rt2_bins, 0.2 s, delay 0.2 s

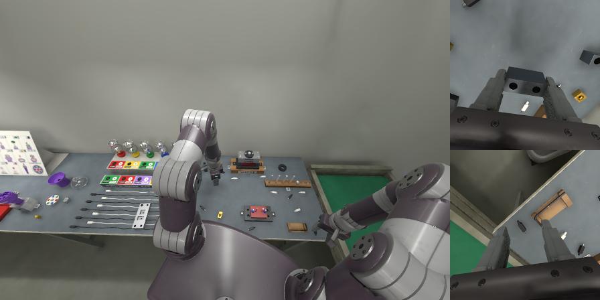R 326 -300 130, 0 1 -100, 18 98 1, 50. L 395 257 105, 0 2 -100, 80 61 1, 58. Base. Camera 14 30 869, 60 26 -76, 39 -92 0

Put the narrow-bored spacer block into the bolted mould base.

0 128 128 128 128 128 128 118 124 87 138 128 128 119 126 128 128 128
